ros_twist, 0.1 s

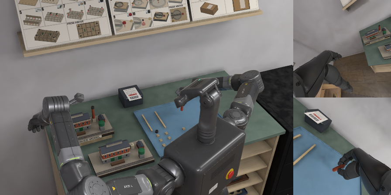R 505 -511 92, 6 -2 -100, 92 -39 6, 5, tips 15 35 124, 24 56 125, 6 53 125, -10 41 61, -20 38 55. L 381 394 501, 0 0 -100, -100 0 0, 96, tips 15 12 123, 21 -106 124, 4 -106 125, -13 -107 122, -28 -104 102. Base. Camera -587 888 1454, 56 -57 -60, -71 -71 1

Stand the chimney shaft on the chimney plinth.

right_twist: {linear: {x: -0.008, y: 0.163, z: 0.018}, angular: {x: 0.00, y: 0.00, z: 0.00}}
right_gripper: {position: 0.000}
right_thumb: {thumb_x: 0.000, thumb_y: 0.000, thumb_z: 0.000}
right_index: {index_x: 0.000, index_y: 0.000, index_z: 0.000}
right_middle: {middle_x: 0.000, middle_y: 0.000, middle_z: 0.000}
right_ring: {ring_x: 0.000, ring_y: 0.000, ring_z: 0.000}
right_little: {little_x: 0.000, little_y: 0.000, little_z: 0.000}
left_twist: {linear: {x: 0.000, y: 0.000, z: 0.000}, angular: {x: 0.00, y: 0.00, z: 0.00}}
left_gripper: {position: 0.096}
left_thumb: {thumb_x: 0.000, thumb_y: 0.000, thumb_z: 0.000}
left_index: {index_x: 0.000, index_y: 0.000, index_z: 0.000}
left_middle: {middle_x: 0.000, middle_y: 0.000, middle_z: 0.000}
left_ring: {ring_x: 0.000, ring_y: 0.000, ring_z: 0.000}
left_little: {little_x: 0.000, little_y: 0.000, little_z: 0.000}
cmd_vel: {linear: {x: 0.000, y: 0.000}, angular: {z: 0.00}}
